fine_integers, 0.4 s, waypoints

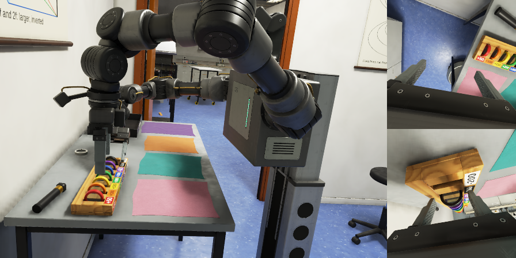R 570 -105 55, 7 70 -71, -100 9 0, 72. L 560 327 212, 0 0 -100, 0 -100 0, 110. Base. Camera 499 1008 464, -19 -95 -25, -98 18 9
56987,-10472,5487,-16656,18255,6870,7226,56000,32664,21224,31415,0,-10,11000,0,0,0

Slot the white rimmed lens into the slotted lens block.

57943,-13806,11487,-18102,16463,4793,7256,55968,32672,21246,31415,0,-2,11000,0,0,1
